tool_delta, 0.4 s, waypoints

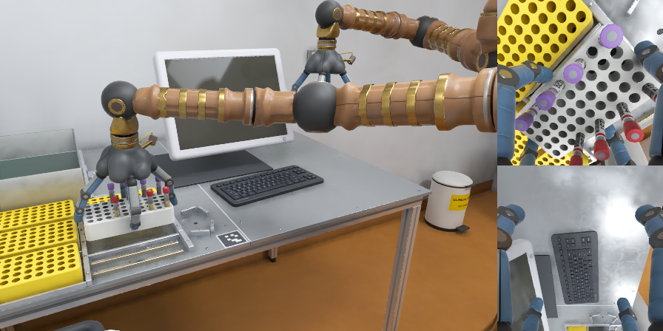R 246 250 1207, 0 100 0, -31 0 -95, 195, tips 0 -110 179, 109 0 179, 0 109 179, -109 0 179. L -294 427 813, -9 99 14, 90 2 44, 195, tips 0 107 178, 63 -2 178, 0 -118 174, -61 -2 178. Camera 504, 0 36 93, 100 0 0

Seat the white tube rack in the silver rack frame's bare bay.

R500500500500500500500t500500500 L494501528500501499496t500479505i479494495m502549511r517495497
